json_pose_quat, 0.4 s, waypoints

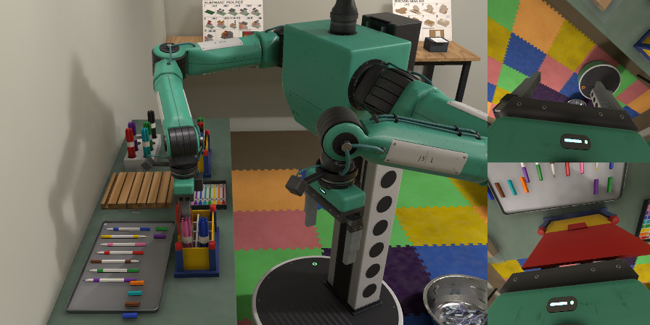R 566 95 147, 0 1 -100, -39 -92 -1, 31. L 436 516 320, 0 0 -100, 0 -100 0, 110. Base. Camera 880 1067 850, -39 -79 -48, -90 44 0
{"right": {"position": [0.566, 0.095, 0.147], "rotation": [0.003, -0.980, 0.197, 0.000], "gripper": 0.031}, "left": {"position": [0.436, 0.516, 0.320], "rotation": [0.001, 1.000, 0.000, -0.001], "gripper": 0.110}, "base": [0.000, 0.000, 0.000]}

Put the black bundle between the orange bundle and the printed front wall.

{"right": {"position": [0.565, 0.094, 0.166], "rotation": [0.003, -0.980, 0.197, 0.001]}}
